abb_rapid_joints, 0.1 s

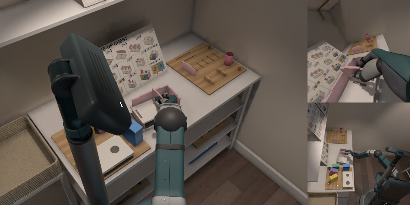R joints -61 56 89 -30 77, 393 678 936, -19 87 -45, 98 17 -9, 3, tips 15 36 124, 22 54 125, 4 55 125. Torso joints 653. Base. Camera -90 -218 1980, 31 62 -73, 90 -44 0
MoveAbsJ [-61.1,56.0,88.5,-29.9,77.3], vmax, fine, tool0;
g_MoveTo 3.4;
Set_thumb [15.5,36.3,124.3];
Set_index [21.6,54.0,125.5];
Set_middle [3.6,55.4,125.2];
Set_torso [653.0];
Set_base [0.0,0.0,0.0];

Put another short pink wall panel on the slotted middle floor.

MoveAbsJ [-61.5,58.4,86.9,-30.5,77.5], vmax, fine, tool0;
g_MoveTo 0.0;
Set_thumb [17.3,52.0,118.7];
Set_index [20.3,42.7,120.8];
Set_middle [4.6,49.4,122.2];
Set_base [-0.1,0.0,0.0];
